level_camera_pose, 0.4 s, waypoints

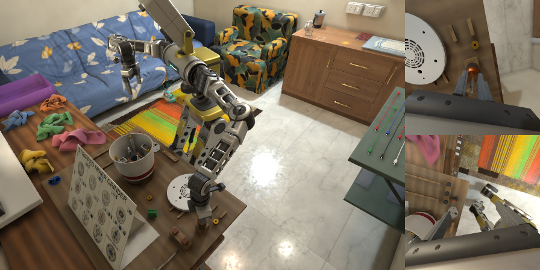R -388 638 1122, 0 100 0, 24 0 97, 102. L -32 825 457, -1 100 0, 28 0 -96, 21. Base. Camera 927, -2 67 75, 100 3 0
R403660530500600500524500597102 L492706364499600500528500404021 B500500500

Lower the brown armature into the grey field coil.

L492703364499600500528500404000
